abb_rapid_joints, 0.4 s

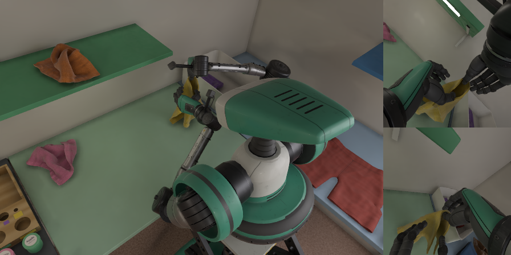R joints 101 41 -76 112 42 -113 91, 554 -181 282, 21 -17 -96, 76 -59 27, 0, tips 14 40 123, 21 56 125, 4 56 124, -12 52 122, -27 54 109. L joints 39 -1 -58 113 -36 -77 132, 515 -140 250, 67 -71 -21, -72 -69 2, 44, tips 15 -17 124, 21 -76 126, 4 -76 126, -13 -76 122, -28 -78 109. Torso joints 214. Base. Camera -160 515 1015, 48 -50 -72, -65 -76 9
T_ROB_R: MoveAbsJ [100.6,41.0,-76.0,111.6,41.9,-113.5,90.7], vmax, fine, tool0;
T_ROB_R: g_MoveTo 0.4;
T_ROB_R: Set_thumb [13.7,40.3,122.6];
T_ROB_R: Set_index [21.0,55.7,124.7];
T_ROB_R: Set_middle [3.7,55.8,124.1];
T_ROB_R: Set_ring [-12.3,52.2,121.6];
T_ROB_R: Set_little [-27.2,53.9,109.4];
T_ROB_L: MoveAbsJ [38.7,-0.8,-57.9,113.2,-35.9,-76.6,132.2], vmax, fine, tool0;
T_ROB_L: g_MoveTo 44.3;
T_ROB_L: Set_thumb [15.3,-17.1,124.2];
T_ROB_L: Set_index [21.1,-76.3,125.6];
T_ROB_L: Set_middle [3.8,-76.5,125.5];
T_ROB_L: Set_ring [-12.9,-76.5,121.6];
T_ROB_L: Set_little [-27.6,-78.3,109.1];
Set_torso [214.0];
Set_base [0.0,0.0,0.0];

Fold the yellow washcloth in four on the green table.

T_ROB_R: g_MoveTo 0.0;
T_ROB_R: Set_thumb [16.9,53.1,117.7];
T_ROB_R: Set_index [20.5,48.4,121.6];
T_ROB_R: Set_middle [4.0,54.0,123.2];
T_ROB_R: Set_little [-27.1,54.3,109.4];
T_ROB_L: MoveAbsJ [39.3,-1.9,-57.7,109.3,-36.2,-74.3,133.6], vmax, fine, tool0;
T_ROB_L: g_MoveTo 44.5;
T_ROB_L: Set_thumb [15.4,-16.9,124.2];
T_ROB_L: Set_index [21.1,-76.4,125.6];
T_ROB_L: Set_ring [-12.9,-76.2,121.6];
T_ROB_L: Set_little [-27.6,-78.5,109.1];
Set_base [-0.1,0.0,0.0];
